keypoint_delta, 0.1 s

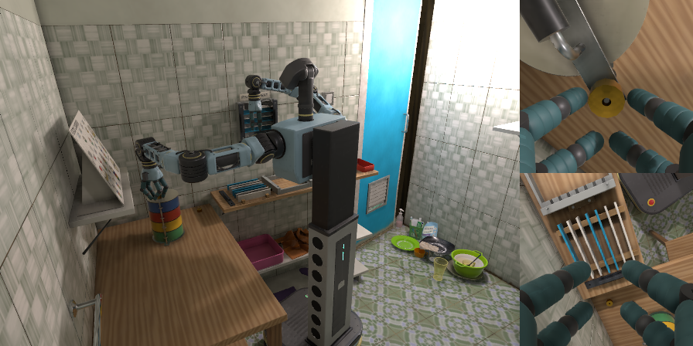R -37 367 1574, 0 100 -1, 8 -1 -100, 22, tips 19 -19 131, 19 19 131, -19 19 131, -19 -19 131. L -469 561 1206, 0 100 0, 95 0 -30, 29, tips 18 23 131, 19 -22 131, -19 -10 127, -19 10 127. Base. Camera 817, -2 37 93, 100 5 0

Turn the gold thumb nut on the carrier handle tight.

R500500500499500505500500496t500499500i500500500m500499500r500500500 L513500499494500532505500470t500499500i500500500m500490503r500510503 B500500500
